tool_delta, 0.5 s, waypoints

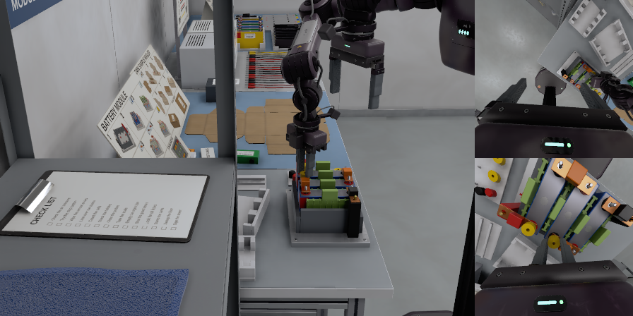R 168 680 1369, 0 100 0, 56 0 -83, 24. L 235 390 1136, 0 100 0, -51 0 86, 110. Base. Camera 829, -1 42 91, 100 2 0

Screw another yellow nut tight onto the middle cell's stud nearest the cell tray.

R500501499500500417515 L500500500500500500500 B500500500
